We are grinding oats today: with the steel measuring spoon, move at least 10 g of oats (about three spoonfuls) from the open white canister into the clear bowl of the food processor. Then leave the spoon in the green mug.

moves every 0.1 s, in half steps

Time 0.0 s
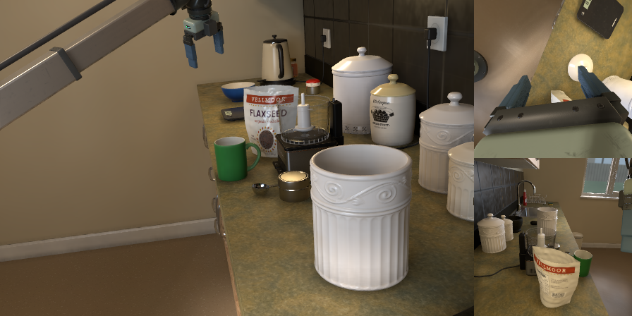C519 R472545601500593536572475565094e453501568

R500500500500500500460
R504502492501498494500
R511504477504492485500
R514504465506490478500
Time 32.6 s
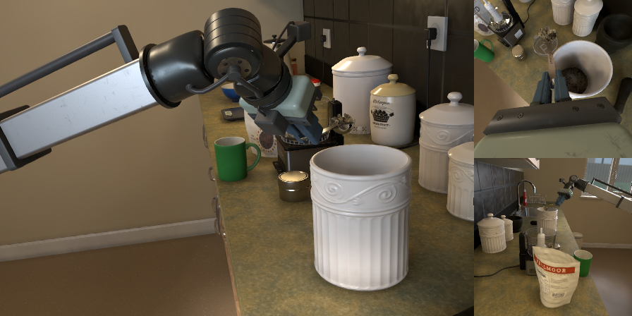C519 R522556427546568557579499439012e473525400

R477502620502504499500
R479502621502504499500
R477500620502504499500
R477500622500504497500
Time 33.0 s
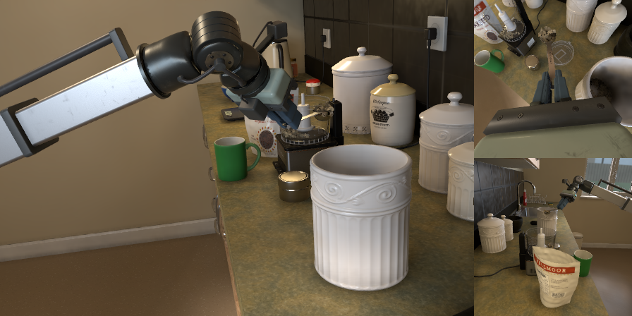C519 R517556452548567557577499436012e466526424

R477500622
R479502621500502497500
R479502618502504499500
R477502620502504499500
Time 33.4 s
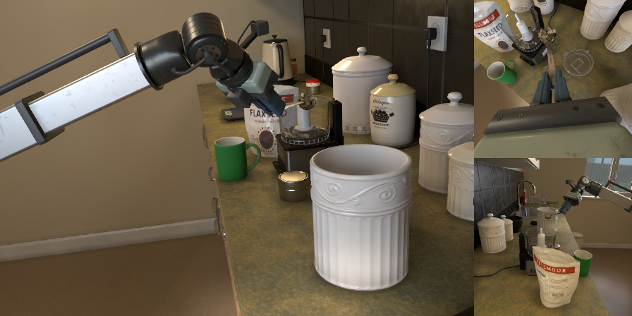C519 R512557477550566555575497434012e460527447

R477500622500504497500
R478500617498504497500
R479500611492502496500
R482498589477502489500
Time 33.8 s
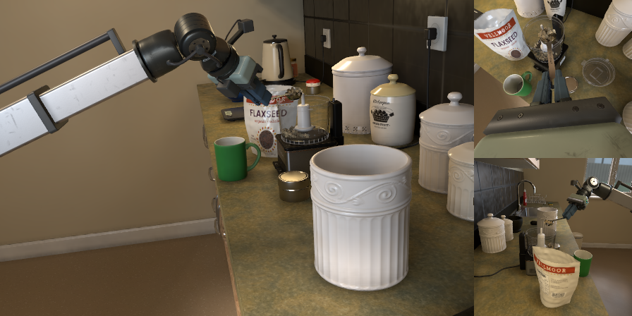C519 R508557503553567552574494433012e454527471

R489494560464502484500
R490492541456500480500
R493492532453500479500
R495488521449500477500
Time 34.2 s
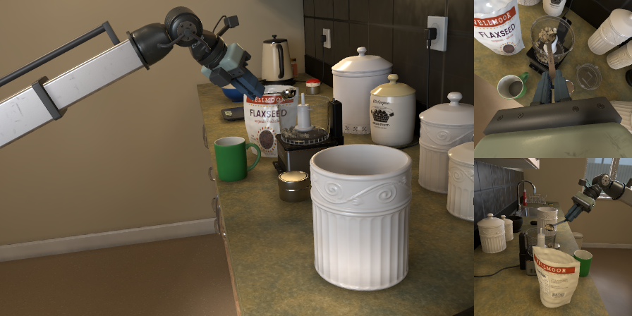C519 R505556513563572531570465438012e447524490

R496484518443500475500
R495484513441500476500
R493484515441500476500
R493486515440500474500
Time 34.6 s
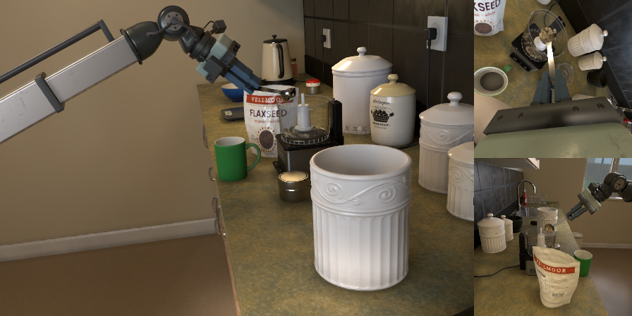C519 R504552516575566501561431461012e439524508

R493488517441500473500
R492492520441500473500
R491492521440500474500
R491496521440500474500
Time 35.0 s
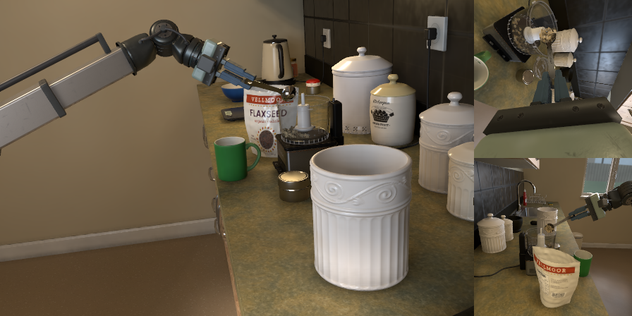C519 R503550520586546477546411495012e432532524

R491500521439500473500
R490502520440500474500
R491502521440500474500
R492506520440500474500
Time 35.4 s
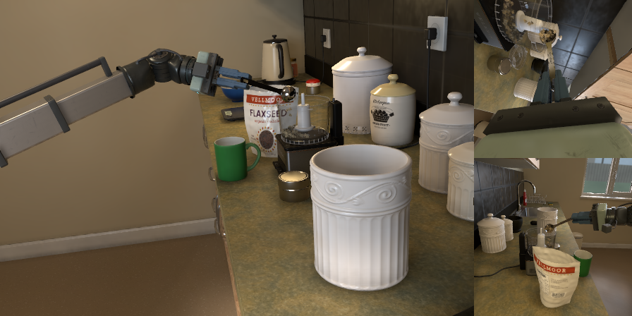C519 R501551525592515463529411536012e427548534

R492510520441500473500
R491512519441500473500
R492514516441500473500
R493514515444500476500
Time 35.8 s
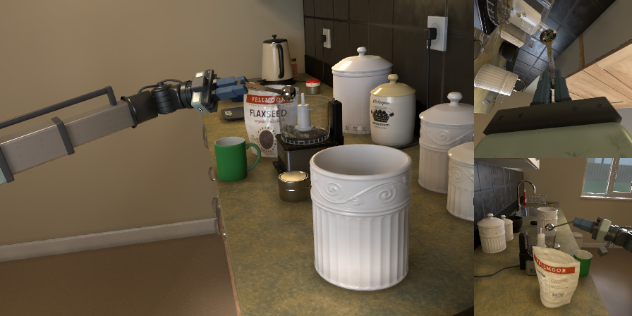C519 R499553529591481464514431571012e425567537

R494514512448500478500
R497512510461500484500
R499510506475500489500
R500504503488500494500
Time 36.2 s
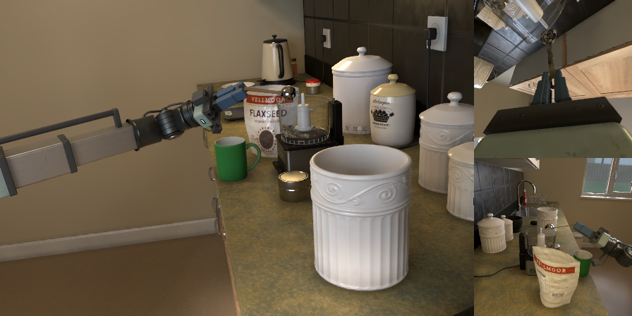C519 R498556531588461472507453588012e426580535

hold
hold
hold
hold
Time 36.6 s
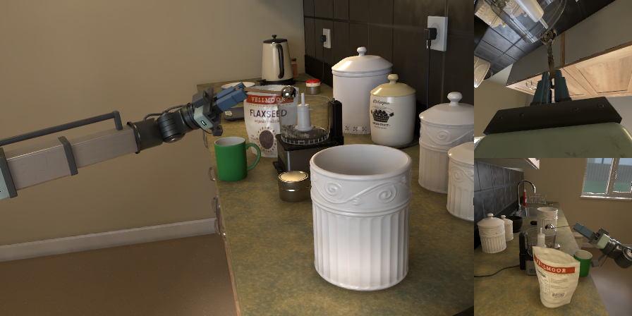C519 R498556531587460473506454589012e426581535

hold
hold
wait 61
R501494492511500505500
R504486485524500510500
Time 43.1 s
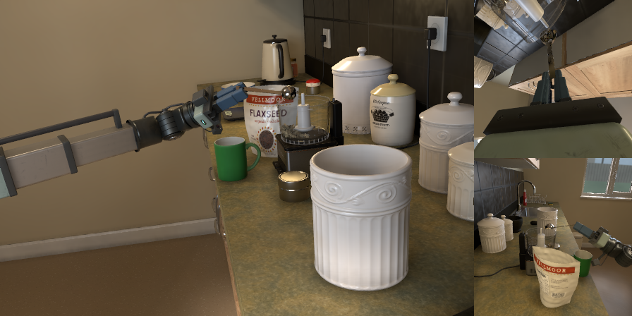C519 R498555530588463471507450586012e426579535

R506478474540500518500
R509472464553500523500
R511470457561502527500
R513472453567502528500
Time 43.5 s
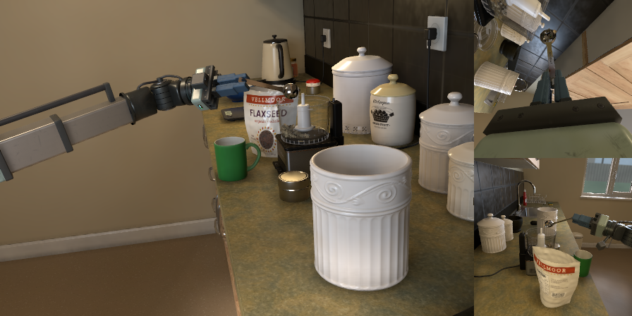C519 R500550522592493461519422560012e426562533

R514476451567500528500
R514480451567500528500
R516482447568500530500
R517486441567500528500
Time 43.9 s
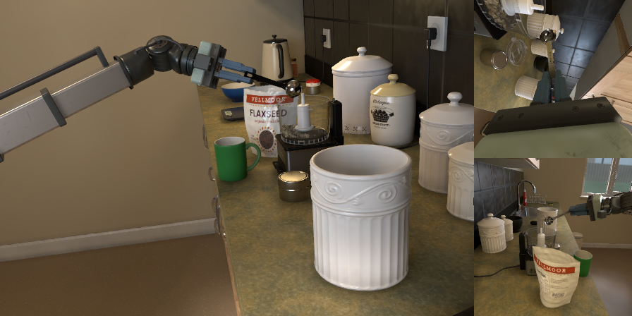C519 R504545511589530467537409518012e430538523

R519490417563498529500
R525492394557498531500
R530496377548496529500
R531500375541496527500
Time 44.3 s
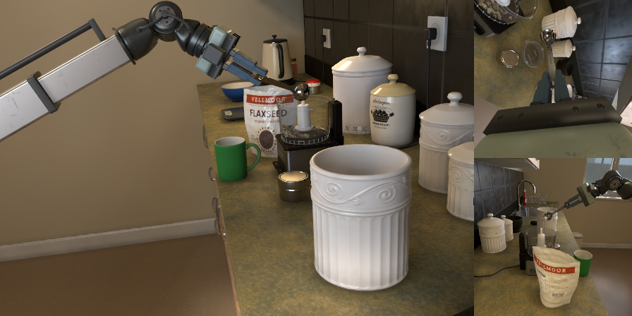C519 R509544488580558486556419484012e439522496

R530502370537496525500
R528504374535496524500
R532504369536496526500
R531506372537494525500
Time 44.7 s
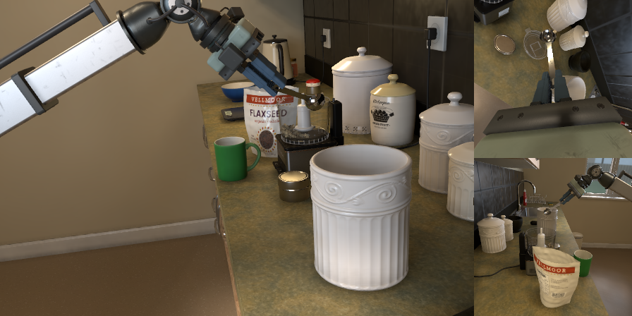C519 R515545461568573506570437467012e452514462

R531508372537496525500
R530508373536496526500
R531510372536496526500
R530514370536496526500
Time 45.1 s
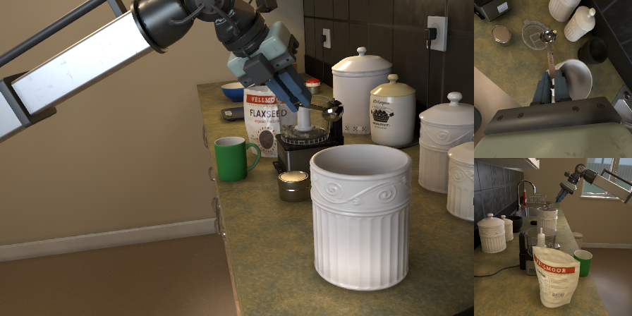C519 R522547434553580529581462456012e467511426

R528516374536496526500
R528514374536496526500
R529518376536496526500
R528522391527496527500
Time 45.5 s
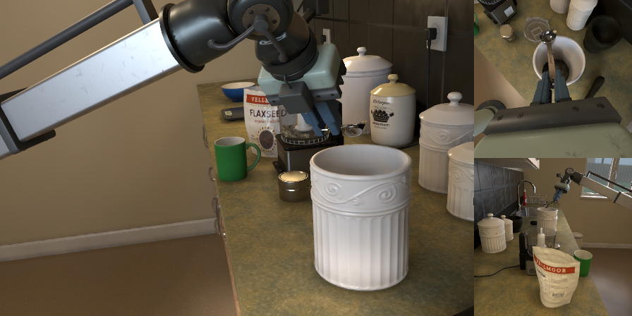C519 R528550408537578551587490452012e482513390

R526534433501498529500
R523546484474500529500
R522546521455500530500
R522542534448500530500
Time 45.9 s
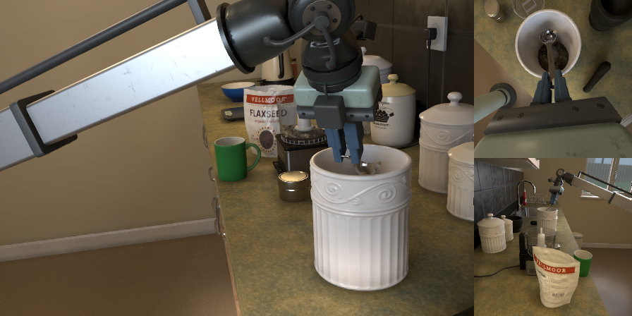C519 R533559405518592534588500453012e498515389

R521540539448500527500
R520546538448500527500
R521550529447500528500
R520548518448500527500
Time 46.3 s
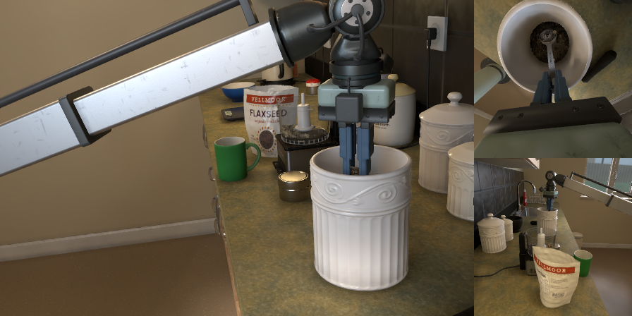C519 R537569411498600497588500453012e513518414

R514540502450500526500
R506532488453500524500
R505528487462500520500
R509524491469500515500
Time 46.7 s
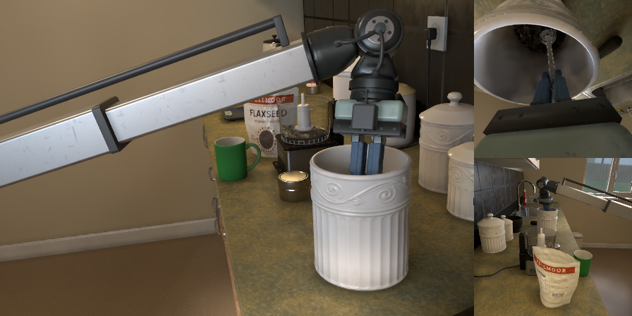C519 R539576409482593467588500453012e524528430

R517520503483500510500
R526516516
R530514518
R527516517503500498500
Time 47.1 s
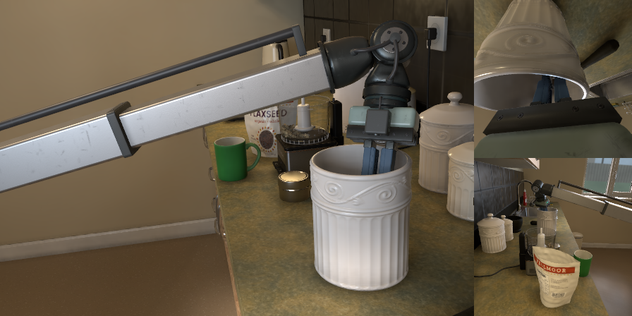C519 R544579412479590462588500452012e531532436

R518516512511504492500
R509516506521508488500
R498514497522514486500
R492514496521520485500
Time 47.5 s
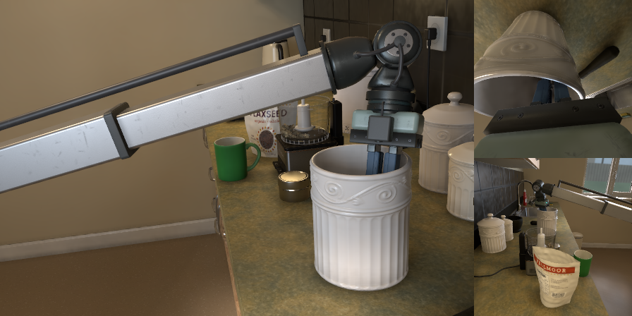C519 R545581413483595475584500446012e531532431

R487514495522524482500
R483512493523524481500
R481510491523524481500
R481508494522526479500
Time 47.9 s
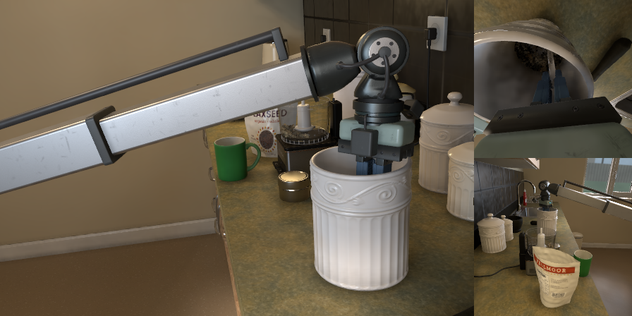C519 R541583411493599492574500432012e522532420

R480504500518528480500
R480502502516530481500
R481500508514532482500
R480496510513534483500
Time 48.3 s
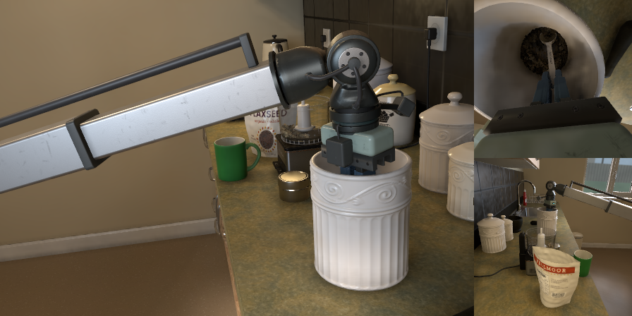C519 R537583412506600504556500417012e511532415

R478488514512538482500
R477476516509540481500
R480456517507536483500
R482438516507530483500
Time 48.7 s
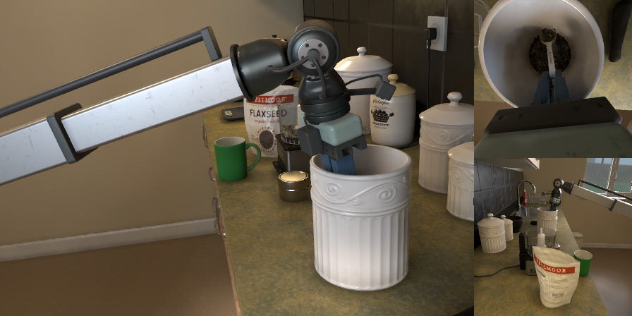C519 R532576415520598506532500405012e499529416

R483432507508516480500
R483438500509506474500
R482450496509502469500
R479462495510500463500
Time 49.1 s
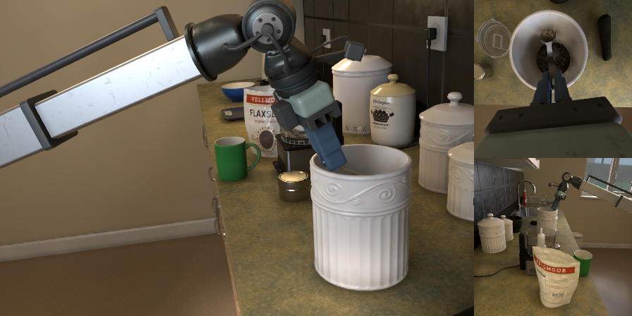C519 R529564416540591511527500404012e485520414

R470476492509500461500
R462480488510500463500
R459478487510500463500
R464472491508500467500
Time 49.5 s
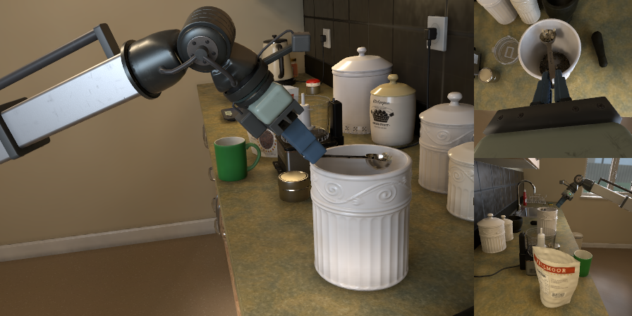C519 R521559413563576517527500404012e465524410

R471472491507500475500
R484478494506498484500
R493488497503498490500
hold
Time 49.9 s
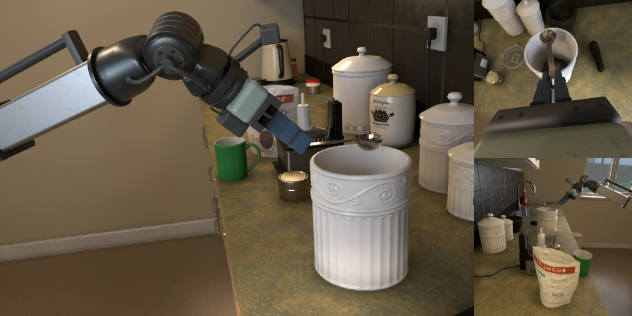C519 R518555412570568520528500404012e455525407

hold
hold
hold
hold
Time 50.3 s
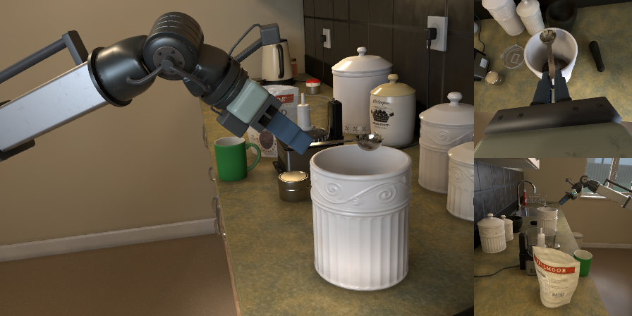C519 R518556412570568520528500404012e455525407

R498500518500498500500
R494502539500494500500
R491502566499488498500
R489502584500484497500
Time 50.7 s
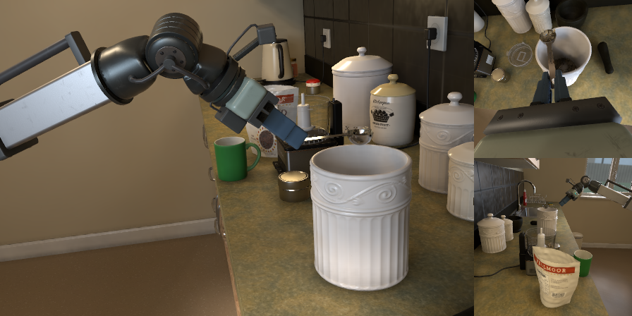C519 R517556422569568524533499406012e454525413

R488500597502482499500
R489500601502482499500
R488502604499482498500
R488502604499482498500
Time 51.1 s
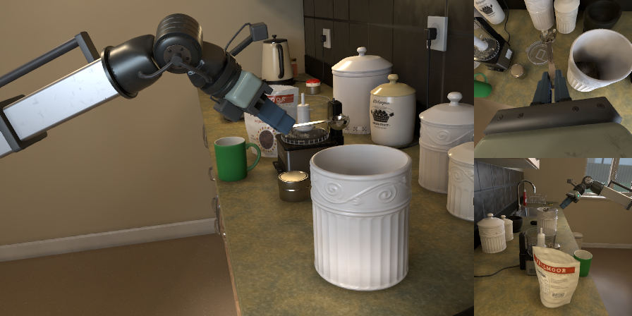C519 R514556444566568533545499411012e453526427

R488502604500480497500
R490500603500480497500
R490502606500480497500
R490502606502482499500
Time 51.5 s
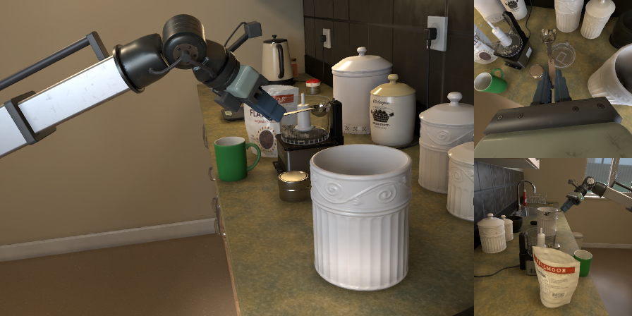C519 R512557466562567542557498418012e453527442

R491502605502482499500
R492500606499482498500
R492500606499480498500
R491502605499482498500
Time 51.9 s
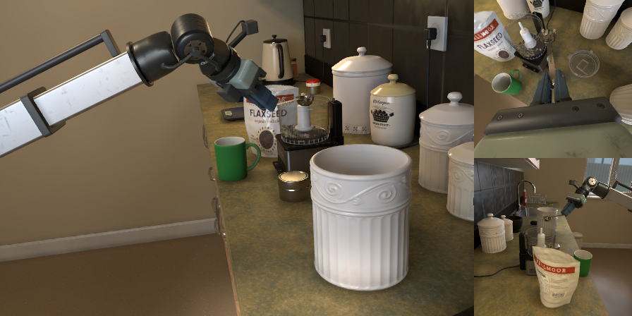C519 R510557488556566549568497427012e454527458

R493500596488484494500
R493496583477488489500
R494494563464492484500
R494494539457496481500
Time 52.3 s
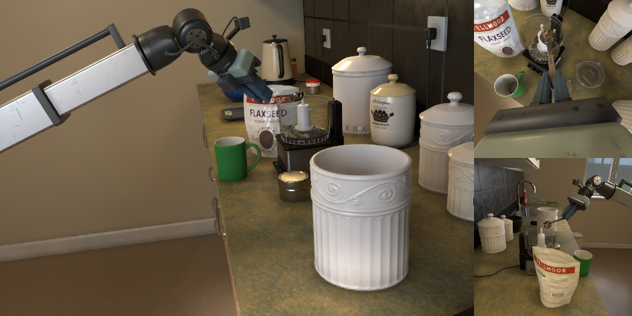C519 R509556504559570540572477435012e453525476

R494490526453500479500
R494486522449500477500
R494484516444500476500
R493484515440500474500
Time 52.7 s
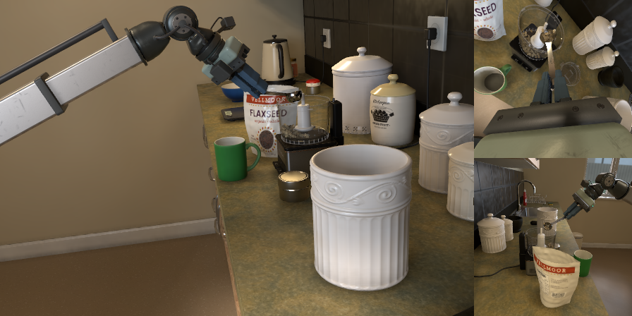C519 R508554509570570513566443451012e446523494

R493484515440502474500
R493486517440502474500
R494488519440500474500
R491492519440500474500
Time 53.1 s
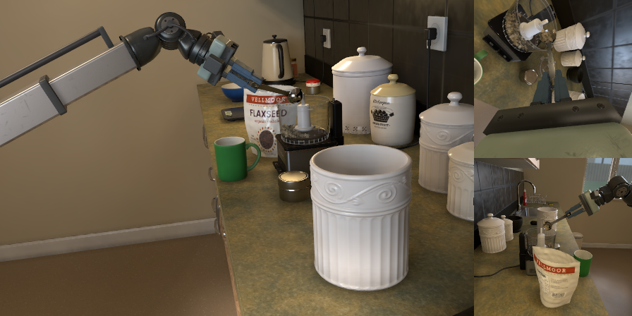C519 R506551512582555484552417482012e438527511

R490494520440500474500
R491496521440500474500
R492500523439500473500
R491500521441500473500
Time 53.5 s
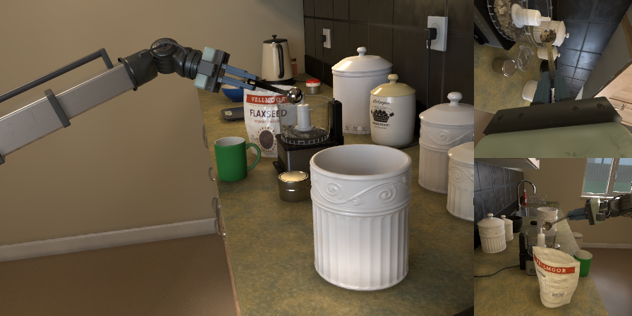C519 R504550517590527466535409521012e431540525

R491504521440500474500
R491508519440500474500
R491510519440500474500
R491512519440500474500
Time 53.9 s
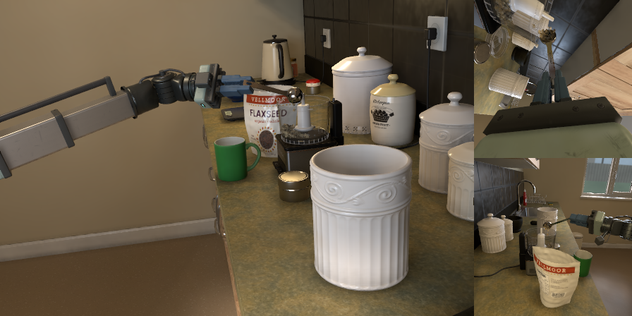C519 R502552521592494461519422559012e428558531

R493514517443500475500
R495514513448500476500
R497510510460500482500
R497506507475500489500
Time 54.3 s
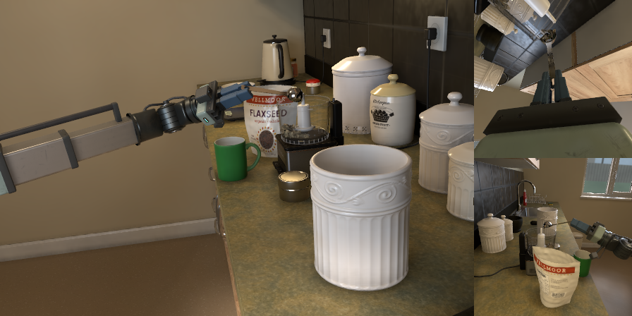C519 R501555524589468468509443582012e428574531

R498504504487500495500
hold
hold
hold
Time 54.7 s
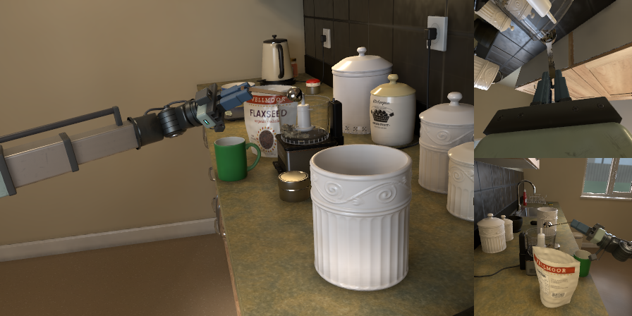C519 R501555524589466469508447584012e428577530

hold
hold
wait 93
R496494498511500505500
R492488496521500509500
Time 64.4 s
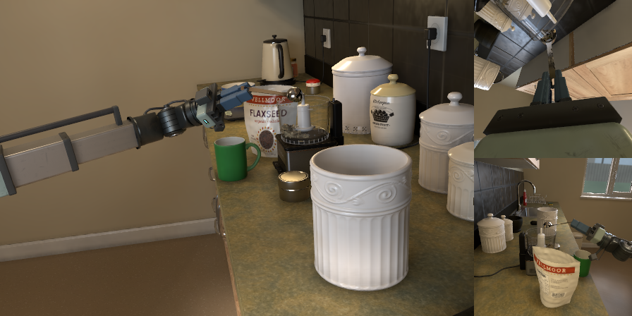C519 R501555524589468468509444583012e427575531

R487480492536500516500
R484478492548500519500
R480474490556500524500
R481474487560500526500
